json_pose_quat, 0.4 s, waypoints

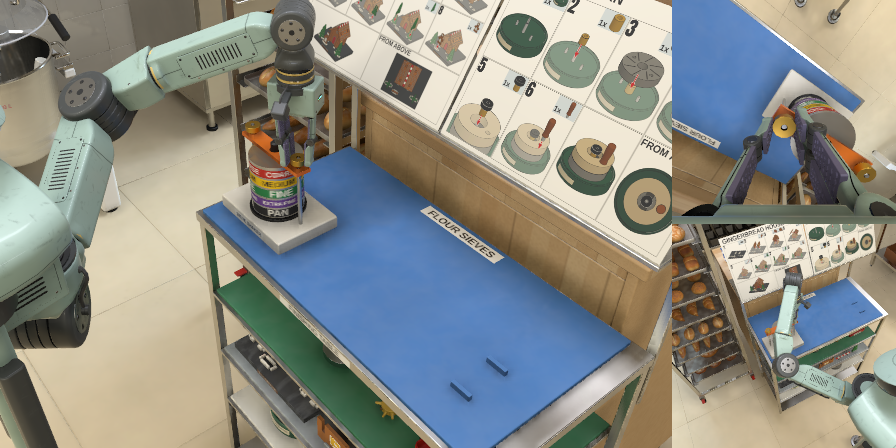R 724 -44 197, 0 0 -100, -37 93 0, 27. Camera -110 -838 962, 59 50 -63, 65 -76 0
{"arm": {"position": [0.724, -0.044, 0.197], "rotation": [0.001, 0.187, -0.982, 0.001], "gripper": 0.027}}

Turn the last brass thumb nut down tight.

{"arm": {"position": [0.726, -0.044, 0.197], "rotation": [0.002, -0.250, -0.968, 0.000], "gripper": 0.000}}
